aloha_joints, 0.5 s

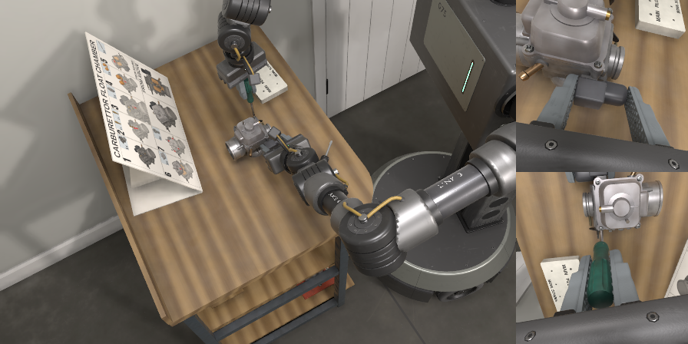R joints 121 16 -126 96 -60 28 -125, 554 -170 970, 0 0 -100, 93 37 0, 18. L joints 85 17 -118 100 -6 -10 -94, 523 -86 834, 19 -79 -58, -97 -24 0, 50. Torso joints 672. Base. Camera 623 654 1989, -3 -50 -86, -96 26 -12
[1.490, 0.291, -2.068, 1.738, -0.097, -0.168, -1.644, 0.46, 2.120, 0.281, -2.207, 1.668, -1.054, 0.481, -2.183, 0.16, 0.672, 0.000, 0.000, 0.000]

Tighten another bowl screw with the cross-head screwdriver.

[1.490, 0.290, -2.068, 1.738, -0.096, -0.172, -1.647, 0.37, 2.108, 0.282, -2.209, 1.669, -1.049, 0.469, -2.178, 0.07, 0.672, 0.000, 0.000, 0.000]
